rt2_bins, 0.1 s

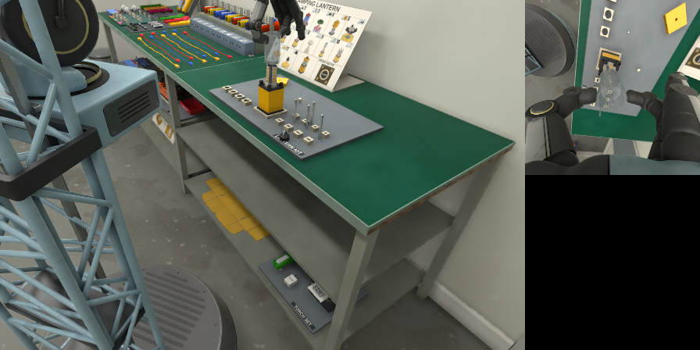R 601 -204 1038, 5 -4 -100, 92 -38 6, 42, tips 0 -35 158, 30 101 174, 0 30 160, -30 94 176. Camera -335 -523 1288, 75 27 -60, 36 -93 2

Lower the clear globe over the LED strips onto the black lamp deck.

0 129 128 121 128 128 128 209 128 128 128 128 128 128 128 128 128 128 128 128
